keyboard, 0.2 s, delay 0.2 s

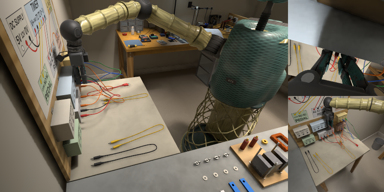R -299 447 718, -2 100 0, -28 0 96, 25. Base. Camera 676, 2 61 80, 100 -3 0

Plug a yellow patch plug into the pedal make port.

> d5 r11
